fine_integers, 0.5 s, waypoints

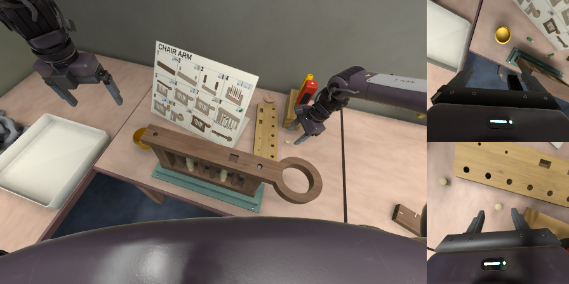R 517 -355 61, -3 24 -97, 99 11 0, 60. L 475 293 335, 0 0 -100, 0 -100 0, 110. Base. Camera 124 -3 684, 51 -2 -86, -4 -100 0
51683,-35503,6108,-19639,-22006,-2451,5978,47502,29288,33461,-31402,1,32,11000,0,0,0

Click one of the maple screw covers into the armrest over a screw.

51640,-34264,1957,-19636,-22010,-2455,5978,47504,29281,33461,-31406,2,48,11000,11,6,-2
